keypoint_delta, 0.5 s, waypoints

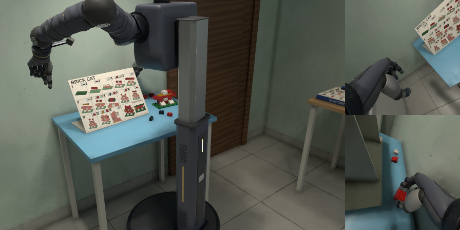R -326 673 1909, 3 99 -15, -98 0 -19, 27, tips 15 24 124, 24 66 125, 6 66 125, -10 40 63, -21 39 57. L -500 349 1162, 0 100 0, 58 0 -81, 31, tips 15 -15 124, 15 -78 125, 6 -43 74, -10 -40 66, -21 -40 59. Base. Camera 722, 0 39 92, 100 1 0

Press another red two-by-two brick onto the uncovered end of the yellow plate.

R572464532474499485500499513t501511498i499493498m500494498r500500495l500500496 L501500499497499504502499497t500500500i500500500m500500500r500500500l500500500 B500500500
